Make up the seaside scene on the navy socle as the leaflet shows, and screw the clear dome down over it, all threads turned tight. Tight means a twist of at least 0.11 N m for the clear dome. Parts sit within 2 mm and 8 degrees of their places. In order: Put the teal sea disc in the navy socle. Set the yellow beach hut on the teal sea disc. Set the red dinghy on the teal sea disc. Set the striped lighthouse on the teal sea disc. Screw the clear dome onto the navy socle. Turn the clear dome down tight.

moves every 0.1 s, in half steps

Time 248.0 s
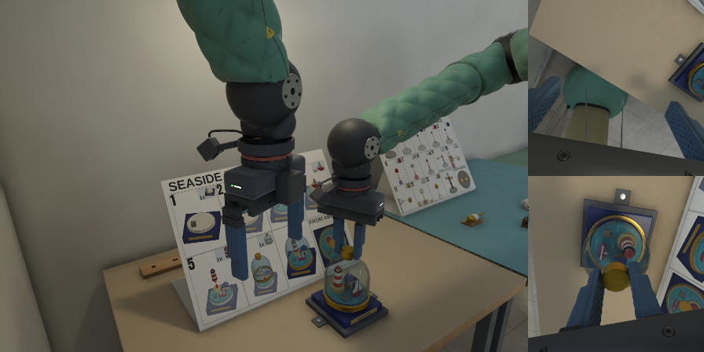C519 R535592393500600500427500569027e641503451 L497564350500600500563500578110e462403291

R501502498502614501500e501516498
R501502498502614501500
R501502498502614501500e503514499
R501502498502614501500
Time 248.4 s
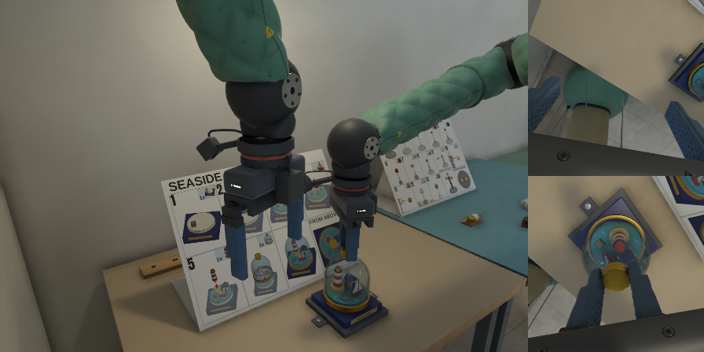C519 R535592393500600500501500600027e642506450 L497564350500600500563500578110e461403291

R501502498502610501500e503514499
R501502498502612501500
R501502496502614501500e500510500
R501502496502614501500
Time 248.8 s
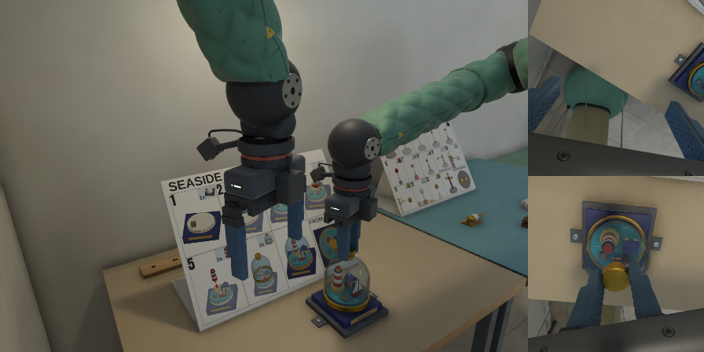C519 R535592393500600500573500569027e643508450 L497564350500600500563500578110e461403291

R501502496500614500500
R501502496500612500500e503512499
R501502496500612500500
R501502496500610500500
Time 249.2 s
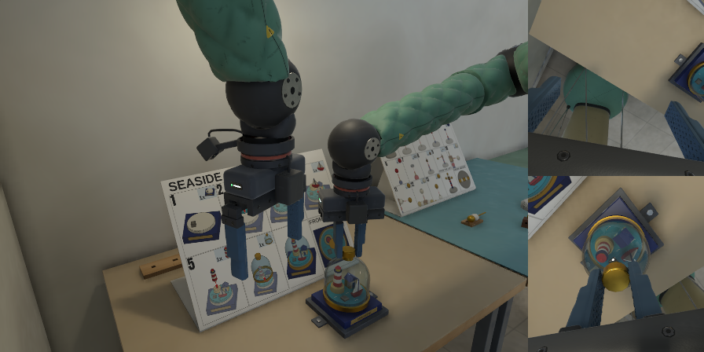C519 R535592393500600500600500495027e644511449 L497564350500600500563500578110e461403291

R501502496500602500500e501514498
R501502496500588500500
R501502496500574500500
R501502496500556500500
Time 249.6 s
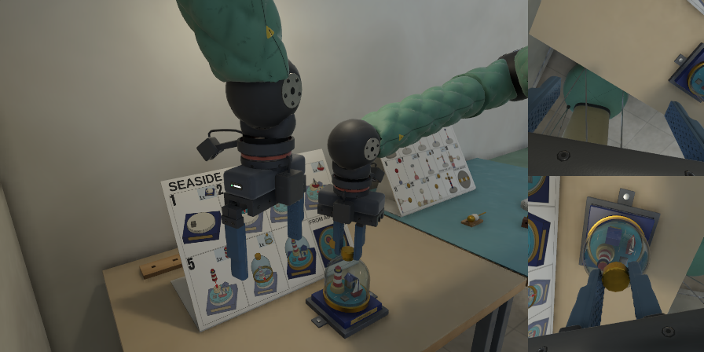C519 R535592393500600501580500440027e644513449 L497564350500600500563500578110e461403291

R501502496500534500500
hold
hold
R501502496500502500516
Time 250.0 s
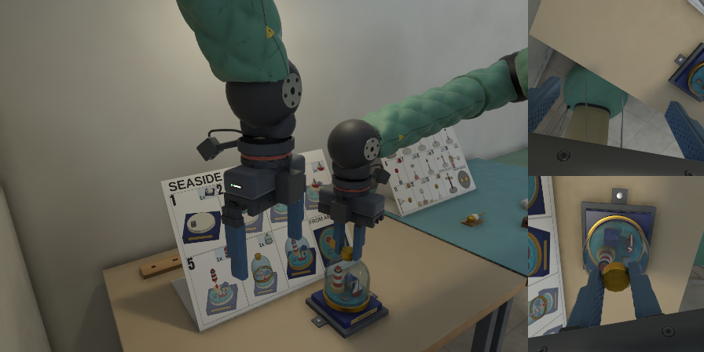C519 R535592393500600501574500433027e645514449 L497564350500600500563500578110e461403291

hold
hold
hold
R499496497500498500500
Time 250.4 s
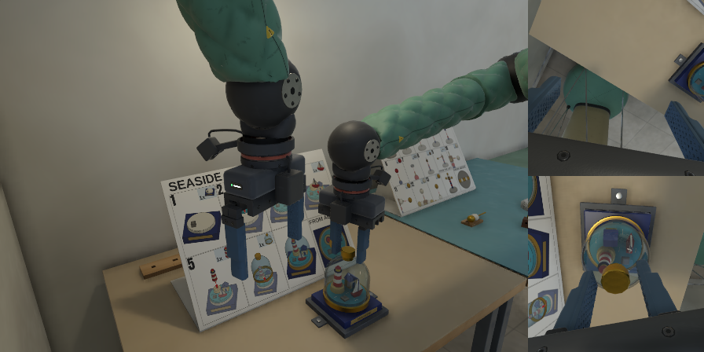C519 R535593393500600500573500432043e645514449 L497564350500600500563500578110e461403291

R499496497500478500500e495492503
R501496496500454500500
R501496496500424500500
R501498496500402500500e495492503
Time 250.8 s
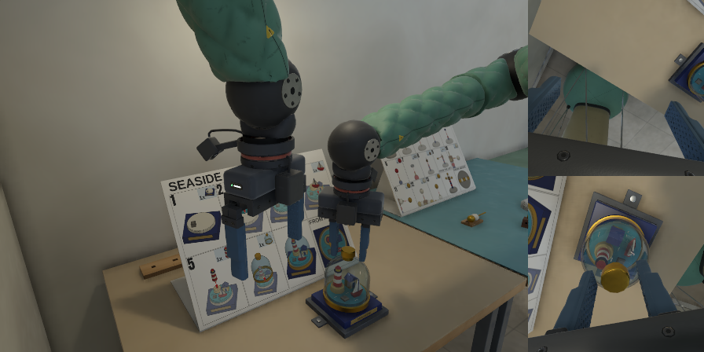C519 R535592392500600500595500468043e644513449 L497564350500600500563500578110e462403291

R501498498500392500500
R501498498500388500500
R501496498500384500500e493488502
R501496498500382500500
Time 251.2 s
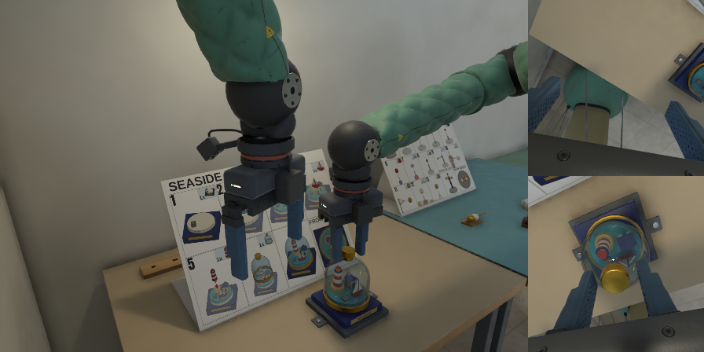C519 R535592393500600500588500547043e644510449 L497564350500600500563500578110e461403290

R499496497502382501500e489488502
R499498496500384500500
R499496496500384500500e492486504
R501498496500384500500
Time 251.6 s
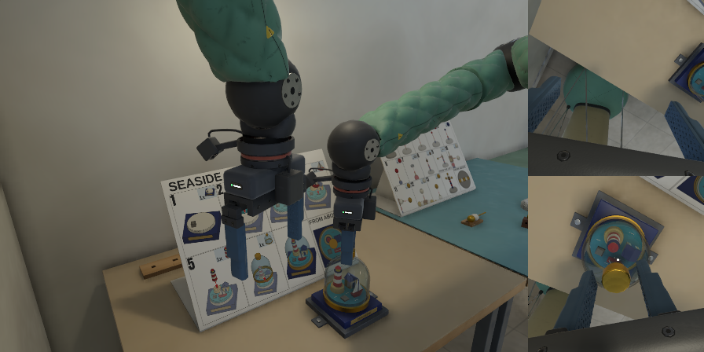C519 R535592393500600500533500595043e642507450 L497564350500600500563500578110e461403290

R501498498500386500500
R501498498500386500500e495488503
R501496498500382500500
R499496496500384500500e490488503
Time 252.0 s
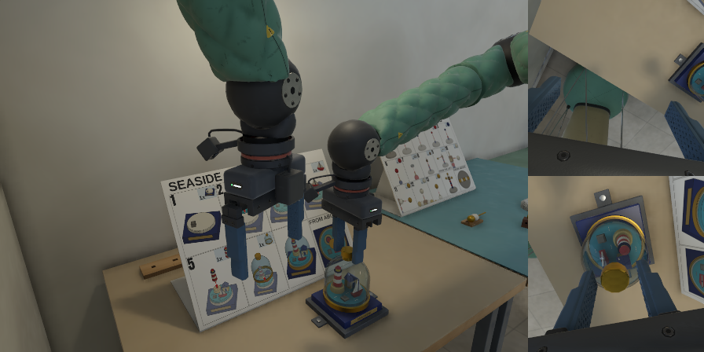C519 R535592393500600500442500582043e642505450 L497564350500600500563500578110e462403291

R501498496500390500500
R499496497500404500500e490486503
R501498496500428500500
R501498496502450501500
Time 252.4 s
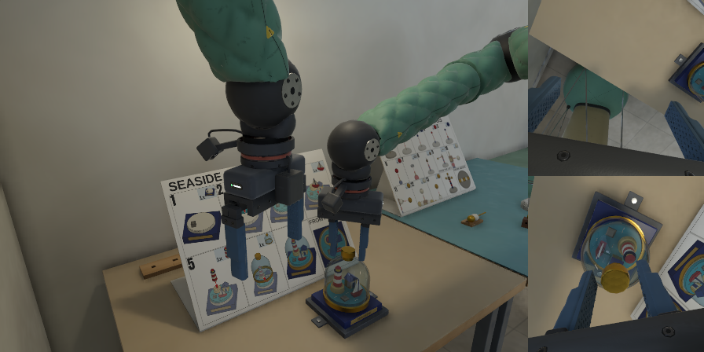C519 R535593393500600500406500533043e640502451 L497564350500600500563500578110e461403290

R501498496500470500500
R501496498500484500460
R501496498501494498460
R501498496501498498460
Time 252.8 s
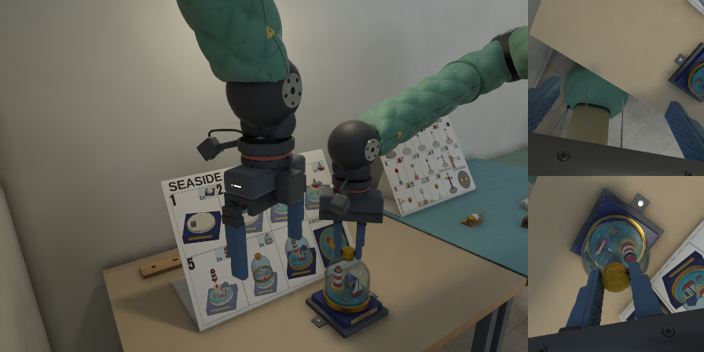C519 R535592393500600500402500522027e640502451 L497564350500600500563500578110e462403290

R499498496500500500473
R499498496500502500500
R499498496500522500500
R501498498500548500500
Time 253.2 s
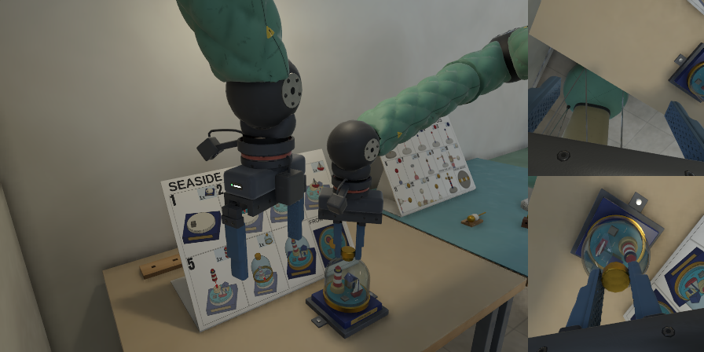C519 R535592393500600500405500532027e640502451 L497564350500600500563500578110e461403290

R501498498500578500500e501510498
R499498497500600500500
R499498496502608501500e498512499
R501498496502612501500
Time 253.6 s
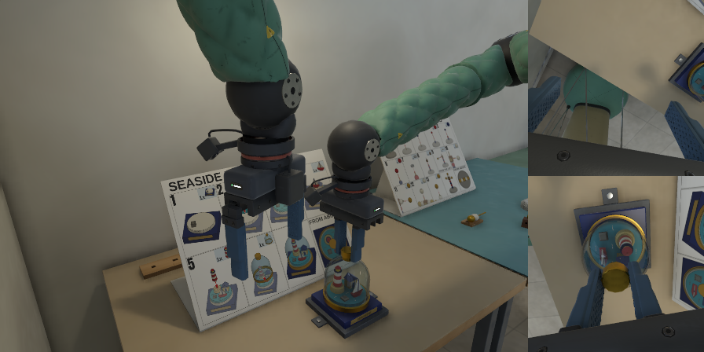C519 R535593393500600500449500586027e641505450 L497564350500600500563500578110e461403291

R501500498500614500500e503510499
R501500498500612500500
R499500497502612501500
R499500497502612501500e500512500
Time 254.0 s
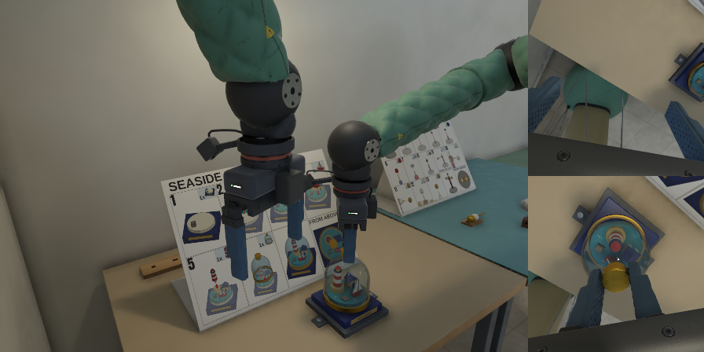C519 R535593393500600500527500596027e642507450 L497564350500600500563500578110e461403291

R501500498502614501500
R499500497502612501500
R501498498502610501500
R501498498502612501500e501512498
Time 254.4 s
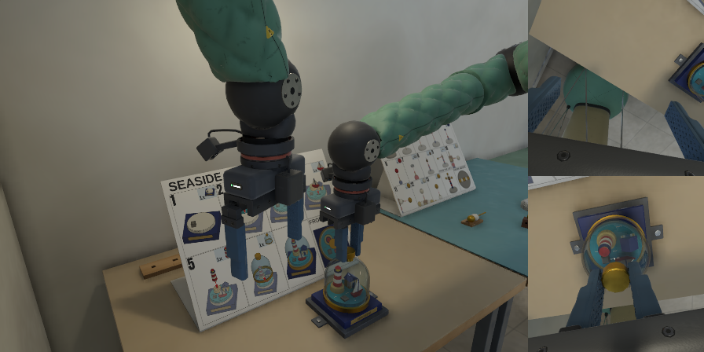C519 R535593393500600500589500546027e643510449 L497564350500600500563500578110e461403290

R501500498500610500500
R499500497500612500500e500508500
R499500497500610500500
R501500498500600500500
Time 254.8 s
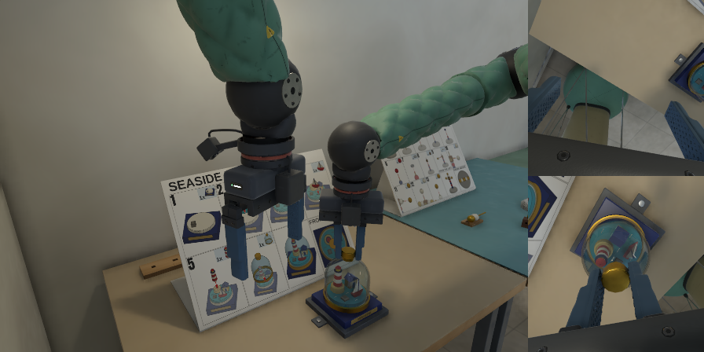C519 R535593393500600500595500469027e644512449 L497564350500600500563500578110e461403291

R501498498500588500500
R501498498500564500500
R501498496500542500500e496504499
R501498496500520500500
